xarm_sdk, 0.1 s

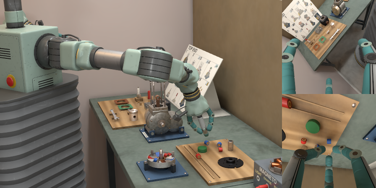R 385 -569 70, 33 -15 -93, 78 60 18, 20, tips 0 -18 146, 16 9 147, -15 9 146. L 397 212 308, 30 -69 -66, -92 -40 0, 142, tips 0 82 147, 71 -41 147, -71 -41 147. Base. Camera -1007 -1310 669, 77 57 -28, 59 -81 -4
right.set_servo_cartesian([385.1, -568.7, 69.8, 169.3, 18.2, 124.2])
right.set_gripper_position(120)
right.move_thumb(0.0, -18.2, 146.4)
right.move_index(15.6, 9.5, 146.8)
right.move_middle(-15.4, 8.9, 146.3)
left.set_servo_cartesian([396.5, 212.1, 307.7, 179.6, -48.8, -66.0])
left.set_gripper_position(850)
left.move_thumb(0.0, 82.0, 146.6)
left.move_index(71.1, -41.0, 146.5)
left.move_middle(-71.1, -41.0, 146.5)
base.move(0.0, 0.0, 0.0)

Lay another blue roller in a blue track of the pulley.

right.set_servo_cartesian([385.8, -568.3, 69.3, 169.3, 18.1, 124.3])
right.set_gripper_position(123)
right.move_thumb(0.0, -19.1, 146.4)
right.move_index(16.7, 10.0, 146.8)
right.move_middle(-16.4, 9.3, 146.3)
left.set_servo_cartesian([397.1, 212.0, 307.6, 179.7, -48.8, -66.0])
base.move(0.1, 0.1, 0.0)
